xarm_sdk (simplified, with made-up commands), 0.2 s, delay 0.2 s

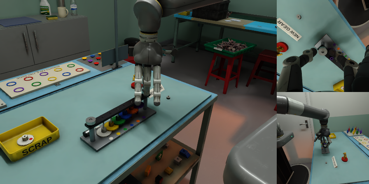R 571 0 117, 0 0 -100, -78 62 1, 36, tips 0 -31 176, 30 124 157, 0 28 179, -30 125 157. Base. Camera 34 471 493, 68 -55 -49, -62 -79 3
arm.set_servo_cartesian([571.1, -0.3, 117.0, 179.7, 0.1, -128.3])
arm.set_gripper_position(199)
arm.move_thumb(0.0, -30.7, 176.4)
arm.move_index(30.3, 124.4, 157.0)
arm.move_middle(0.0, 28.3, 178.6)
arm.move_ring(-30.3, 124.8, 156.9)
base.move(0.0, 0.0, 0.0)

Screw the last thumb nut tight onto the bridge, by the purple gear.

arm.set_servo_cartesian([571.3, -1.1, 114.5, 180.2, 0.2, -84.5])
arm.set_gripper_position(131)
arm.move_thumb(0.0, -24.7, 176.4)
arm.move_index(30.3, 124.4, 157.4)
arm.move_middle(0.0, 22.3, 178.6)
arm.move_ring(-30.3, 125.0, 157.0)
